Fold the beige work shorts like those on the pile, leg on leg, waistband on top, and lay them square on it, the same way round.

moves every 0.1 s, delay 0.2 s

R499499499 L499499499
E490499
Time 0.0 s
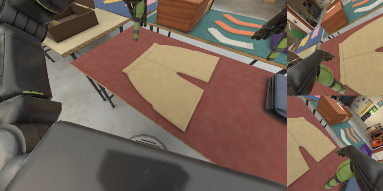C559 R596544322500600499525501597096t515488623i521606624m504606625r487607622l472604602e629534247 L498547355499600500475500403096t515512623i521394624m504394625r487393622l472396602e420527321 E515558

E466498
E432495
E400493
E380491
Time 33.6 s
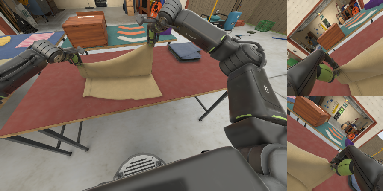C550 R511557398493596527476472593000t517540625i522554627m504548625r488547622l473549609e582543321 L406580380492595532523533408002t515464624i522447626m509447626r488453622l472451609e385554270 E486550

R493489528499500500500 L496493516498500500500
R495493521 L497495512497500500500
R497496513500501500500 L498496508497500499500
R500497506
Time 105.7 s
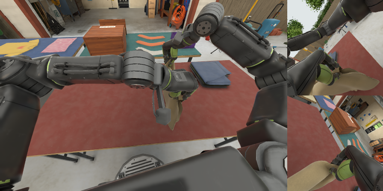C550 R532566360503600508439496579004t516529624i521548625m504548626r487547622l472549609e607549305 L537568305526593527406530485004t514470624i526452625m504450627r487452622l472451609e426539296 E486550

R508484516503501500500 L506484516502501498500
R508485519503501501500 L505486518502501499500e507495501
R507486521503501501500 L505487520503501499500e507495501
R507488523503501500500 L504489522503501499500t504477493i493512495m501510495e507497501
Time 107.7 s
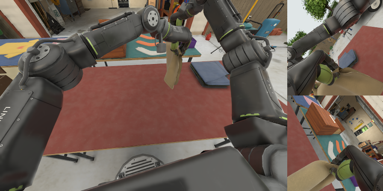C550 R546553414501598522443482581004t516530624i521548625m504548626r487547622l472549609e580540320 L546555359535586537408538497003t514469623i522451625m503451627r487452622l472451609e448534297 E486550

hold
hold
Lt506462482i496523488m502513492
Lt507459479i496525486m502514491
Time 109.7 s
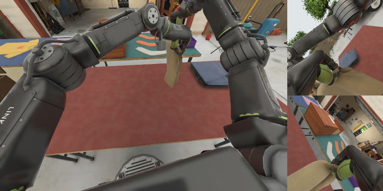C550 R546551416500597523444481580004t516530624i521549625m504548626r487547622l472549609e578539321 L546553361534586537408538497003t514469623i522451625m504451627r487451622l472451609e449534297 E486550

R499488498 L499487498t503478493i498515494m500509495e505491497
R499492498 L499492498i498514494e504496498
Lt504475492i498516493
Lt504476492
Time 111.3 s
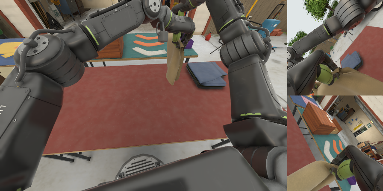C550 R546545416500597523444481580004t516530624i521549625m504548626r487547622l472549609e576535321 L546548361534586537408538497004t513471624i518451625m504452627r487452622l472451609e451529296 E486550

B494453505
B494450504
B493446505
B493444505
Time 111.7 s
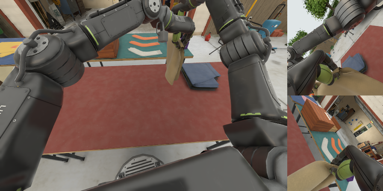C550 R546545416500597523444481580004t516530624i521549625m504548626r487547622l472549609e576535321 L546548361535586537408538497004t513471624i518451625m504452627r487452622l472451609e451529296 E486550

B492442506
B492440505
B492438506
B493438506
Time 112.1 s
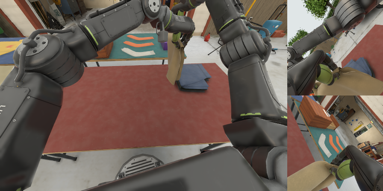C550 R546545416500597523444481580004t516530624i521549625m504548626r487547622l472549609e576535321 L546548361534586537408538497004t513471624i518451625m504452627r487452622l472451609e451529296 E486550

B493438506
B492438506
B492438506
B492439505
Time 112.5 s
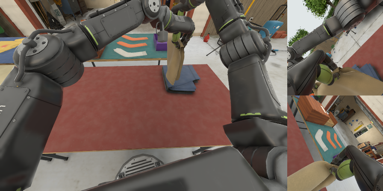C550 R546545416500597523444481580004t517530624i521549625m504548626r487547622l472549609e575535321 L546548361534586537408538497004t513471624i518451625m504452627r487452622l472451609e450529296 E486550

B493441505
B493443505
B493445505
B493448505
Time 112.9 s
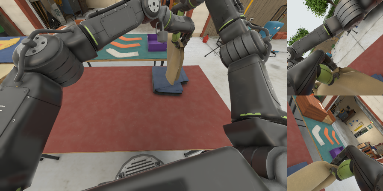C550 R546545416500597523444481580004t517530624i521549625m504548626r487547622l472549609e575535321 L546548361534586537408538497004t513471624i518451625m504452627r487452622l472451609e450529296 E486550

B494451505
B494455504
B495459504
B495463504
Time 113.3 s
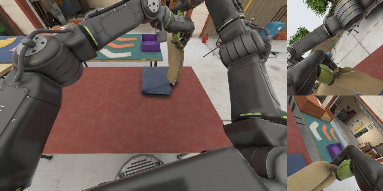C550 R546545416500597523444481580004t517530624i521549625m504548626r487547622l472549609e575535321 L546548361534586537408538497004t513471624i518451625m504452627r487452622l472451609e450529296 E486550

B496468503
B496472502
B497477502
B498482502
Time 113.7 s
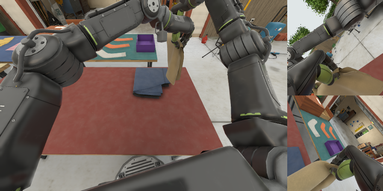C550 R545545416500597523444481580004t517530624i521549625m504548626r487547622l472549609e575535321 L545548361534586537408538497004t513471624i518451625m504452627r487452622l472451609e449529296 E486550

B499488501
B499493501
hold
hold
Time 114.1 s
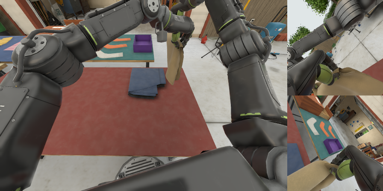C550 R545545416500597523444481580004t517530624i521549625m504548626r487547622l472549609e574535321 L545548361534586537408538497004t513471624i518451625m504452627r487452622l472451609e449529296 E486550

hold
hold
hold
R500499498501500500500
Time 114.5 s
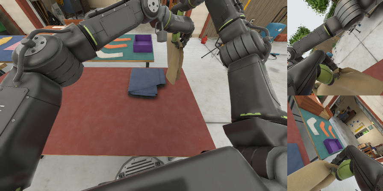C550 R545545416501597523444481580004t517530624i521549625m504548626r487547622l472549609e575535321 L545548361535586537408538497004t513471624i518451625m504452627r487452622l472451609e450529296 E486550

hold
hold
hold
hold
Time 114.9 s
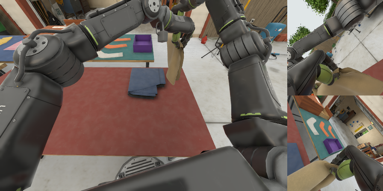C550 R546545416500597524444481580004t517530624i521549625m504548626r487547622l472549609e576535321 L546548361534586537408538498004t513471624i518451625m504452627r487452622l472451609e451529296 E486550

hold
hold
hold
hold
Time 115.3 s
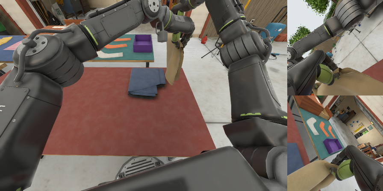C550 R546545416500597524444481580004t517530624i521549625m504548626r487547622l472549609e576535321 L546548361534586537408538497004t513471624i518451625m504452627r487452622l472451609e451529296 E486550

hold
hold
hold
hold
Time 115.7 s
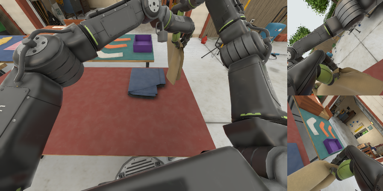C550 R546545416500597524444481580004t517530624i521549625m504548626r487547622l472549609e576535321 L546548361534586537408538497004t513471624i518451625m504452627r487452622l472451609e451529296 E486550

hold
hold
hold
hold
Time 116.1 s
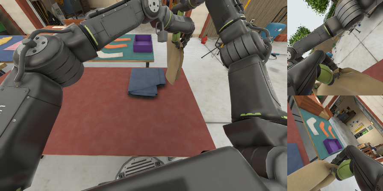C550 R546545416500597524444481580004t517530624i521549625m504548626r487547622l472549609e576535321 L546548361534586537408538497004t513471624i518451625m504452627r487452622l472451609e451529296 E486550

hold
hold
hold
hold
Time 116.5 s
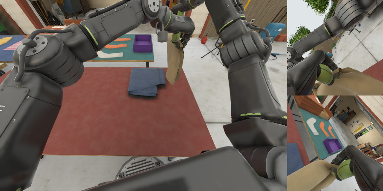C550 R546545416500597524444481580004t517530624i521549625m504548626r487547622l472549609e576535321 L546548361534586537408538497004t513471624i518451625m504452627r487452622l472451609e451529296 E486550

hold
hold
hold
hold
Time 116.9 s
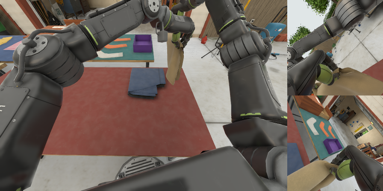C550 R546545416500597524444481580004t517530624i521549625m504548626r487547622l472549609e576535321 L546548361534586537408538497004t513471624i518451625m504452627r487452622l472451609e451529296 E486550

hold
hold
hold
hold
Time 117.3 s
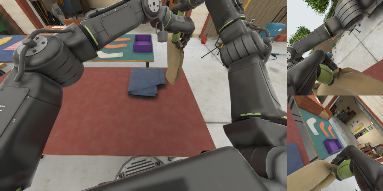C550 R546545416500597524444481580004t517530624i521549625m504548626r487547622l472549609e576535321 L546548361534586537408538497004t513471624i518451625m504452627r487452622l472451609e451529296 E486550

hold
hold
hold
hold
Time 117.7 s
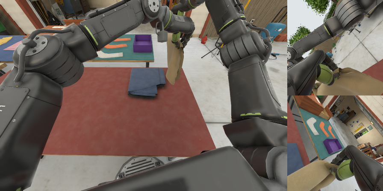C550 R546545416500597524444481580004t517530624i521549625m504548626r487547622l472549609e576535321 L546548361534586537408538497004t513471624i518451625m504452627r487452622l472451609e451529296 E486550

hold
hold
hold
hold
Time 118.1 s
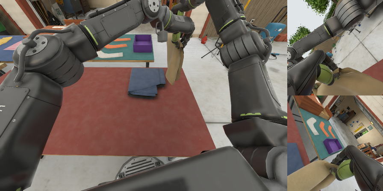C550 R546545416500597524444481580004t517530624i521549625m504548626r487547622l472549609e576535321 L546548361534586537408538497004t513471624i518451625m504452627r487452622l472451609e451529296 E486550

hold
hold
hold
hold
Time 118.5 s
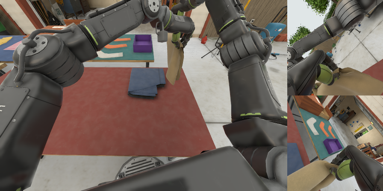C550 R546545416500597524444481580004t517530624i521549625m504548626r487547622l472549609e576535321 L546548361534586537408538497004t513471624i518451625m504452627r487452622l472451609e451529296 E486550

hold
hold
hold
hold
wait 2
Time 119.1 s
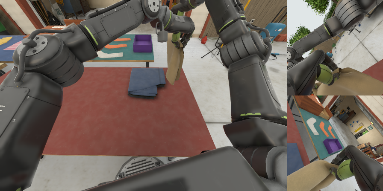C550 R546545416500597524444481580004t517530624i521549625m504548626r487547622l472549609e576535321 L546548361534586537408538497004t513471624i518451625m504452627r487452622l472451609e451529296 E486550

R500502502 L502502502500499500500
R501506505499500500500 L505506505500498500500
R502510503 L505511503
R502511500 L503512500t505473491i502515493m500509495
R500513498 L499512498t505475492
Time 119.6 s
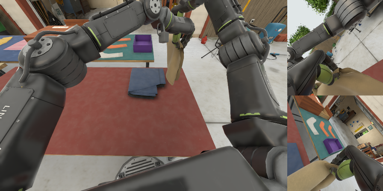C550 R546547418500597523444481580004t517530624i521549625m504548626r487547622l472549609e574535322 L547549363534586537408538496004t513471624i518451625m504452627r487452622l472451609e453530296 E486550

R496513497 L495513498t504478493i502513494m501507495
R491513498 L490513498i501514494m503507496
R486512498 L486512498
R484512498 L483512498
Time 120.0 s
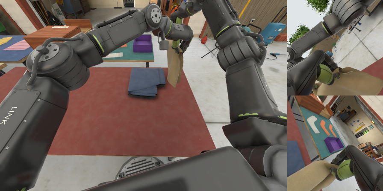C550 R547552418500597523444481581004t517530624i521549625m504548626r487547622l472549609e576539321 L548554363534586538408538496004t513470624i519450625m502452626r487452622l472451609e452533297 E486550

R483511498 L483511498
R482511498 L483511498e486504501
R482511498 L482511498e484504500
R482511498 L482511498
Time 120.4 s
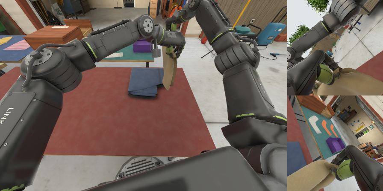C550 R540558418500597523444481581004t517530624i521549625m504548626r487547622l472549609e576543322 L541561363534586538408538496004t514470624i522451625m505451627r487452622l472451609e444537298 E486550

R482511498 L482512498
R483512498500499500500 L483512498
R485510499 L485511499
R489507499 L488507498
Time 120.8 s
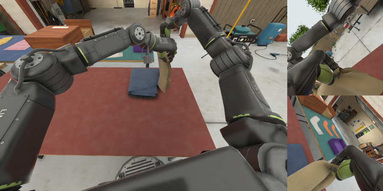C550 R533564418500597523444481581004t517530624i521549625m504548626r487547622l472549609e575546323 L534567363534586538408538496004t514470624i522451625m505451627r487452622l472451609e437539298 E486550

R492505498 L491505498
R495501498
hold
hold
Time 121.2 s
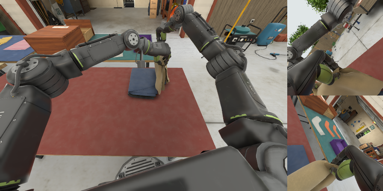C550 R528569418500597523443481580004t517530624i521549625m504548626r487547622l472549609e573548324 L529571363534586538408538496004t514470624i522451625m505451627r487452622l472451609e432542298 E486550

R500498498
hold
hold
hold
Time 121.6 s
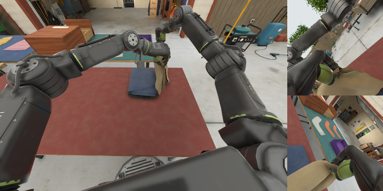C550 R528569418500597523443481580004t517530624i521549625m504548626r487547622l472549609e573548324 L529571363534586538408538496004t514470624i522451625m505451627r487452622l472451609e432542298 E486550

R499498497 L498498497
hold
hold
hold
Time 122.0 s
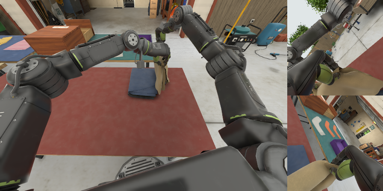C550 R528569418500597523443481580004t517530624i521549625m504548626r487547622l472549609e573548324 L529571363534586538408538496004t514470624i522451625m505451627r487452622l472451609e432542298 E486550

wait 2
R496502498 L496502498
R492506498 L492505498
R487510499 L487509499
R485512499 L485511499
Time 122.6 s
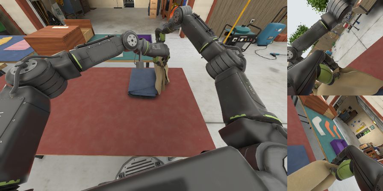C550 R527570418500597523443481580004t517530624i521549625m504548626r487547622l472549609e573549324 L528572363534586538408538496004t514470624i522451625m505451627r487452622l472451609e431543298 E486550

R484513498 L484513499
R483513498 L483514498
R483514498 L483514498
R483514498 L483513499e488509496
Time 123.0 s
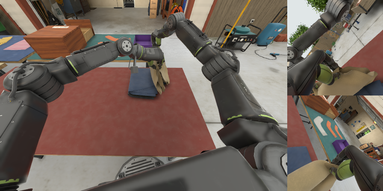C550 R521576418500597523443482580004t517530624i521549625m504548626r487547622l472549609e571551324 L522578363534586538408538496004t514470624i522451625m505451627r487452622l472451609e427547297 E486550

R483514499 L483513498
R483514499 L483514498
R484514498 L483514498
R485514498e490503502 L484513498
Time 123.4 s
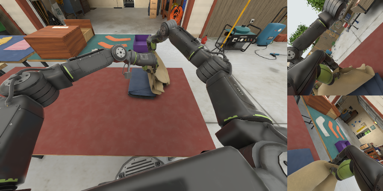C550 R514583418500597523443482580004t517530624i521549625m504548626r487547622l472549609e567555325 L515584363534586538408538496004t514470624i522451625m505451627r487452622l472451609e421551295 E486550

R487513498 L485512499
R488510499 L488510499
R490508498 L491507499500499500500
R493506498 L493505498
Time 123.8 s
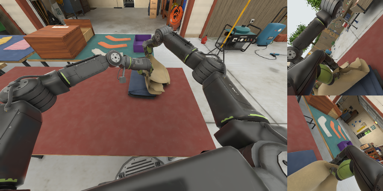C550 R508589418500597523443482580004t517530624i521549625m504548626r487547622l472549609e563556325 L509590363534586538408538496004t514470624i522451625m505451627r487452622l472451609e417556293 E486550

R496502498 L496502498
hold
hold
hold
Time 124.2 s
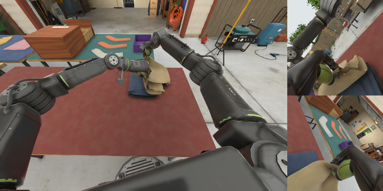C550 R505591418500597523443482580004t517530624i521549625m504548626r487547622l472549609e561558326 L507592363534586538408538495004t514470624i522451625m505451627r487452622l472451609e415558292 E486550

R496501499 L496501498
R493505499 L493505498
R490509498 L489509499
R488511498 L487510499e494508496
R486513499 L486512499e494508496
R486514499 L486513498e494509496
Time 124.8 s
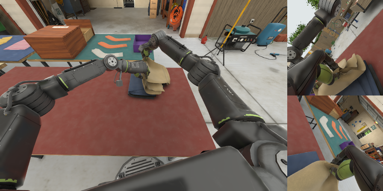C550 R503594418500597523443482580004t517530624i521549625m504548626r487547622l472549609e559559326 L504595363534586538408538495004t514470624i522451625m505451627r487452622l472451609e413560292 E486550

R486514498 L485514498
R486514498 L485513498
R486514498 L486513499
R487513498 L487513499
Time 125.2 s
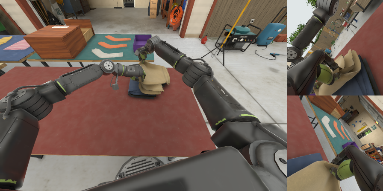C550 R497600418500597522443482580004t517530624i521549625m504548626r487547622l472549609e554561326 L498601363534586538408538495004t514470624i522451625m505451627r487452622l472451609e410564289 E486550

R488512498 L488512498
R489510499 L488510499
R490509498 L490508499
R493507498 L493506499
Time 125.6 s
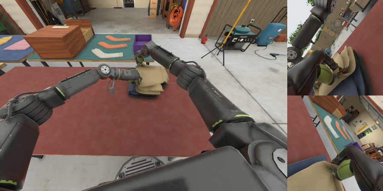C550 R492607418500597522443482580004t517530624i521549625m504548626r487547622l472549609e548563325 L493607363534586538408539495004t514470624i522451625m505451627r487452622l472451609e408568287 E486550

R495505498 L495504498
R496502498 L496502498
R498501498 L498501498
L499500499
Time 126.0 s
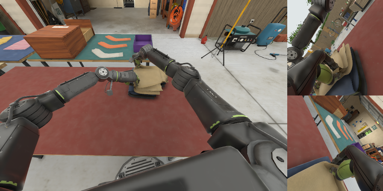C550 R489610418500597523443482580004t517530624i521549625m504548626r487547622l472549609e544565325 L490610363534586538408539495004t514470624i522451625m505451627r487452622l472451609e407571286 E486550

hold
hold
R500498498
hold
hold
L501499499
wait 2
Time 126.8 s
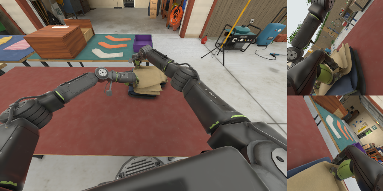C550 R488611418500597523443482580004t517530624i521549625m504548626r487547622l472549609e543565325 L489611363534586538408539495004t514470624i522451625m505451627r487452622l472451609e406572286 E486550

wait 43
R498498498 L497498499
R497498498 L495498499
R495498498 L493499499
R494499498 L493500498
